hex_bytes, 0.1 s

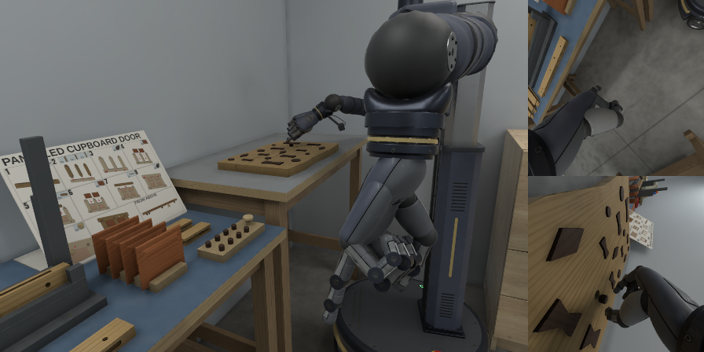R 105 232 1379, -59 66 46, -62 0 -78, 18, tips 15 24 125, 15 70 126, 7 43 74, -9 40 66, -21 39 60. L 143 201 263, 39 77 -51, 66 -62 -42, 8, tips 35 -75 98, 21 -42 64, 4 -154 102, -10 -37 59, -22 -37 54. Base. Camera 1133, -1 27 96, 100 5 0

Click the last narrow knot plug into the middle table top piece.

7BC7FE7CF80991E80DCEF800800800800800800800800800800800800800800800800800800800800800F36800800800800800800800800800800800800800800800800800800
